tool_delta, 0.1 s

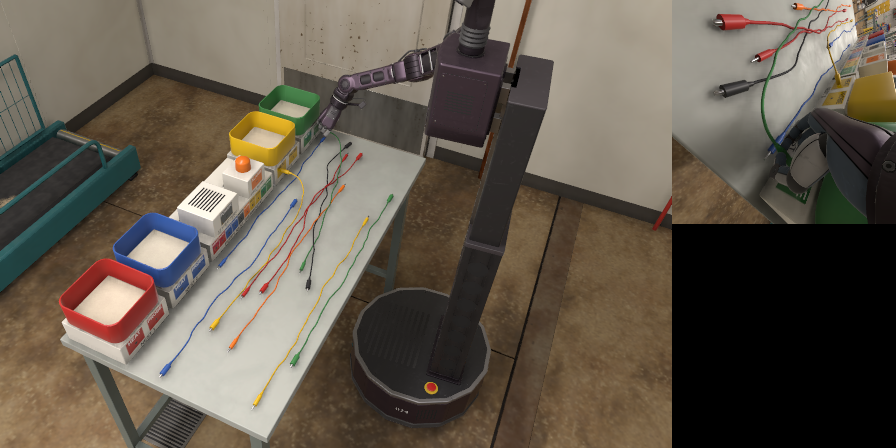R 8 1235 1727, -27 89 37, -40 25 -88, 1, tips 16 29 90, 16 46 91, 5 38 52, -8 37 46, -18 35 43. Base. Camera 1262, 3 70 71, 100 -4 0

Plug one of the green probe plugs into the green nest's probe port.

R496499500503492507499t500514494i503486490m500500500r500500500l501499500 B500500500
